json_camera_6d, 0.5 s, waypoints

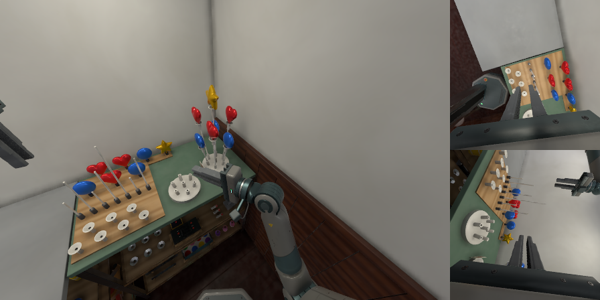R -100 75 536, -86 -23 45, -10 -79 -60, 9. L -542 24 400, 0 76 65, -41 -59 70, 22. Base. Head -2 41. Camera 646, 0 -76 -65
{"right": {"position": [-0.100, 0.075, 0.536], "rotation": [-0.494, 0.565, -0.661, -0.101, -0.792, -0.601], "gripper": 0.009}, "left": {"position": [-0.542, 0.024, 0.400], "rotation": [-0.912, 0.264, -0.316, -0.411, -0.589, 0.695], "gripper": 0.022}, "base": [0.000, 0.000, 0.000], "head": [-0.037, 0.707]}

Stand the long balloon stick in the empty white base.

{"right": {"position": [-0.100, 0.076, 0.534], "rotation": [-0.494, 0.566, -0.660, -0.101, -0.791, -0.603], "gripper": 0.010}, "left": {"position": [-0.542, 0.025, 0.398], "rotation": [-0.911, 0.266, -0.314, -0.411, -0.592, 0.693], "gripper": 0.022}, "base": [0.025, -0.043, -0.108], "head": [-0.037, 0.707]}
